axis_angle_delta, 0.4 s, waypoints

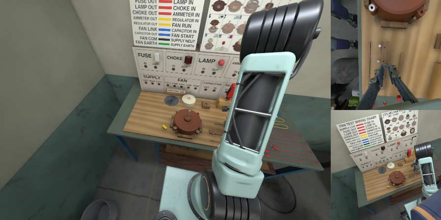R 425 -169 105, 0 0 -100, 94 34 0, 16. Base. Camera -5 150 722, 61 12 -78, 19 -98 0

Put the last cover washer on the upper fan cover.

position: 7.9 13.7 2.1; rotation: 0.00 0.01 1.00 20.1; gripper: 1.2
base: 0.0 0.0 0.0
